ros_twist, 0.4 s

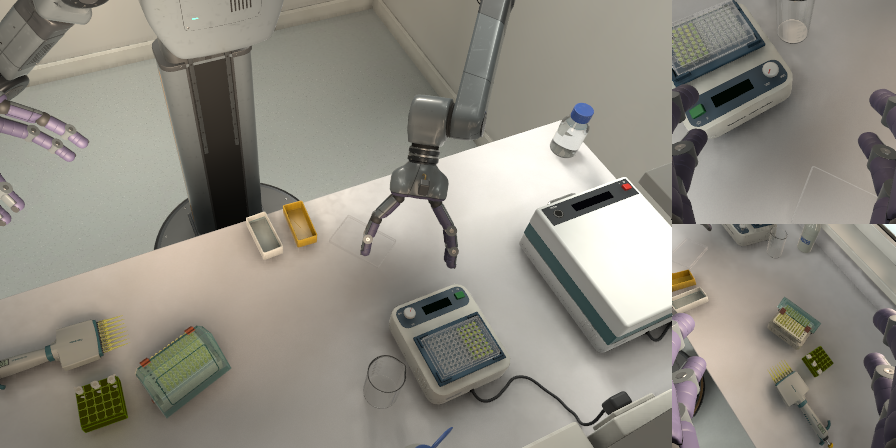R 420 -388 386, 60 50 -63, 77 -58 27, 151, tips 22 -87 176, 22 87 176, -22 87 176, -22 -87 176. L 635 189 137, 59 -37 -72, -53 -85 -1, 148, tips 22 84 176, 22 -84 176, -22 -84 176, -22 84 176. Camera 1127 -255 1123, -50 28 -82, 41 91 6

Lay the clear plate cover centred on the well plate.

right_twist: {linear: {x: 0.000, y: 0.000, z: 0.000}, angular: {x: 0.00, y: 0.00, z: 0.00}}
right_gripper: {position: 0.151}
right_thumb: {thumb_x: 0.000, thumb_y: 0.000, thumb_z: 0.000}
right_index: {index_x: 0.000, index_y: 0.000, index_z: 0.000}
right_middle: {middle_x: 0.000, middle_y: 0.000, middle_z: 0.000}
right_ring: {ring_x: 0.000, ring_y: 0.000, ring_z: 0.000}
left_twist: {linear: {x: -0.224, y: -0.024, z: -0.075}, angular: {x: 0.00, y: 0.01, z: -0.67}}
left_gripper: {position: 0.148}
left_thumb: {thumb_x: 0.000, thumb_y: 0.000, thumb_z: 0.000}
left_index: {index_x: 0.000, index_y: 0.000, index_z: 0.000}
left_middle: {middle_x: 0.000, middle_y: 0.000, middle_z: 0.000}
left_ring: {ring_x: 0.000, ring_y: 0.000, ring_z: 0.000}
